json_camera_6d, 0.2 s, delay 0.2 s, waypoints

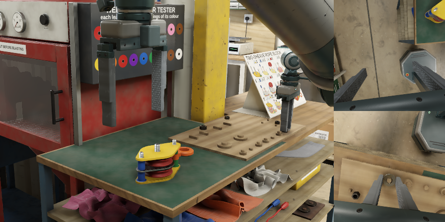R 457 61 1582, -1 97 25, -57 20 -80, 35. L -59 1 763, -1 97 25, 58 -19 79, 128. Base. Camera 474, 2 -97 -25
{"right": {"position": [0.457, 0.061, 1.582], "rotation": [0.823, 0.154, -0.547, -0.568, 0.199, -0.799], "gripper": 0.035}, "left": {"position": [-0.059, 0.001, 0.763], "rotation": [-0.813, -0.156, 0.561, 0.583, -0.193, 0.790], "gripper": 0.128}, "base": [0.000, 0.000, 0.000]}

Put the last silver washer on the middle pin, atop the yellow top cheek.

{"right": {"position": [0.457, 0.042, 1.577], "rotation": [0.825, 0.154, -0.544, -0.565, 0.201, -0.800], "gripper": 0.026}, "left": {"position": [-0.059, 0.001, 0.763], "rotation": [-0.813, -0.157, 0.561, 0.583, -0.193, 0.789], "gripper": 0.128}, "base": [0.000, 0.000, 0.000]}
